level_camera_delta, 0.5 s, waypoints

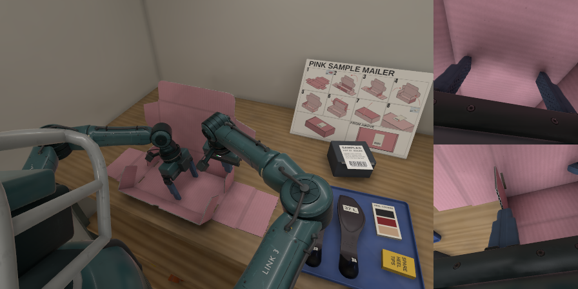R -1 599 592, 13 96 23, -89 0 46, 0. L -148 678 599, 24 96 -13, 47 0 89, 100. Base. Camera 695, -4 64 76, 100 6 0

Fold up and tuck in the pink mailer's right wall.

R493519486498500501500 L499516500499500501501 B500500500
